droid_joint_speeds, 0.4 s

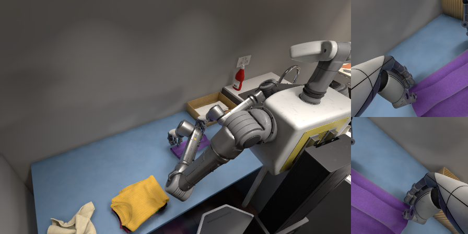R joints 62 21 -101 92 26 -62 97, 563 61 72, -12 -3 -99, 97 23 -12, 17, tips 16 34 134, 25 67 136, 7 68 136, -11 67 132. L joints 5 32 -35 111 4 -78 57, 511 266 73, -12 -3 -99, -97 -23 12, 18, tips 16 -34 134, 25 -67 135, 7 -67 135, -11 -67 132. Torso joints 905. Base. Camera -290 675 1081, 68 -33 -66, -39 -92 5

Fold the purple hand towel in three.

[0.04, -0.04, 0.03, -0.12, 0.20, 0.09, -0.13, 0.97, 0.002, 0.010, 0.000, 0.000, -0.017, -0.001, 0.000, -0.018, -0.001, 0.000, -0.018, 0.000, 0.10, 0.00, 0.03, -0.09, 0.16, -0.05, -0.06, 0.96, 0.000, -0.006, 0.000, 0.000, 0.015, 0.000, 0.000, 0.015, 0.000, 0.000, 0.017, -0.001, 0.000, 0.000, 0.000, 0.000]
